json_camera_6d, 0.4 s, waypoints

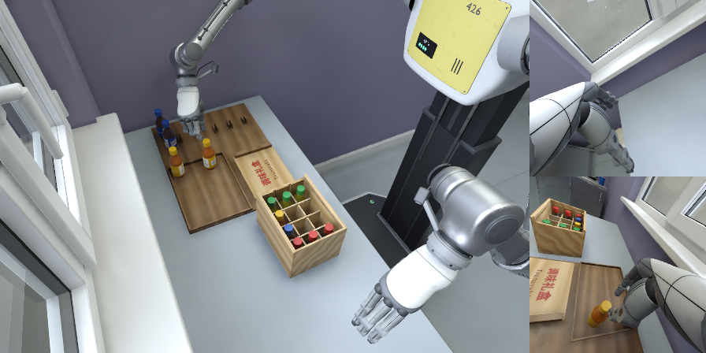R -201 -141 1164, 17 65 74, -9 76 -65, 14, tips 15 29 134, 16 72 135, 7 47 80, -11 44 71. L 213 223 641, 0 65 76, 81 -44 38, 104, tips 9 10 133, 25 -112 135, 7 -113 135, -11 -113 131. Base. Camera 964, 0 -65 -76
{"right": {"position": [-0.201, -0.141, 1.164], "rotation": [0.982, -0.037, -0.186, -0.094, 0.758, -0.645], "gripper": 0.014, "thumb": [0.015, 0.029, 0.134], "index": [0.016, 0.072, 0.135], "middle": [0.007, 0.047, 0.080], "ring": [-0.011, 0.044, 0.071]}, "left": {"position": [0.213, 0.223, 0.641], "rotation": [-0.584, -0.620, 0.524, 0.812, -0.443, 0.381], "gripper": 0.104, "thumb": [0.009, 0.010, 0.133], "index": [0.025, -0.112, 0.135], "middle": [0.007, -0.113, 0.135], "ring": [-0.011, -0.113, 0.131]}, "base": [0.000, 0.000, 0.000]}

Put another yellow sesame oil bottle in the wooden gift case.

{"right": {"position": [-0.192, -0.112, 1.198], "rotation": [0.981, -0.031, -0.193, -0.102, 0.758, -0.644], "gripper": 0.018, "thumb": [0.015, 0.027, 0.134], "index": [0.016, 0.074, 0.135], "middle": [0.007, 0.047, 0.080], "ring": [-0.011, 0.044, 0.071]}, "left": {"position": [0.213, 0.223, 0.641], "rotation": [-0.584, -0.620, 0.524, 0.812, -0.443, 0.381], "gripper": 0.104, "thumb": [0.009, 0.010, 0.133], "index": [0.025, -0.112, 0.135], "middle": [0.007, -0.113, 0.135], "ring": [-0.011, -0.113, 0.131]}, "base": [0.000, 0.000, 0.000]}
